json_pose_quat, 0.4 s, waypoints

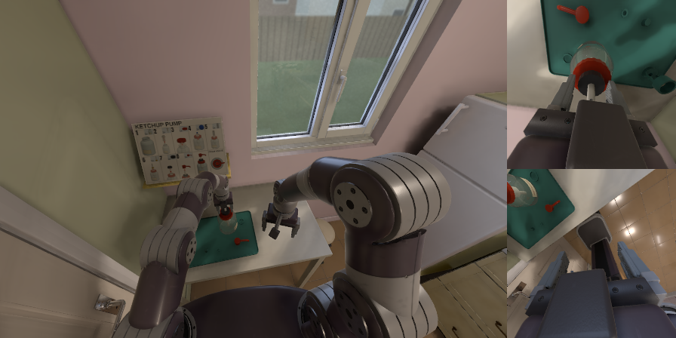R 319 -131 396, 0 1 -100, -33 -94 -1, 94. L 567 91 186, -1 0 -100, -7 100 0, 59. Base. Camera 26 -9 979, 73 -7 -68, -10 -99 0
{"right": {"position": [0.319, -0.131, 0.396], "rotation": [0.004, -0.986, 0.166, -0.001], "gripper": 0.094}, "left": {"position": [0.567, 0.091, 0.186], "rotation": [0.002, 0.035, -0.999, -0.002], "gripper": 0.059}, "base": [0.000, 0.000, 0.000]}

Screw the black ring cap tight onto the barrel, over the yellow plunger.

{"left": {"rotation": [0.003, 0.087, -0.996, -0.002]}}
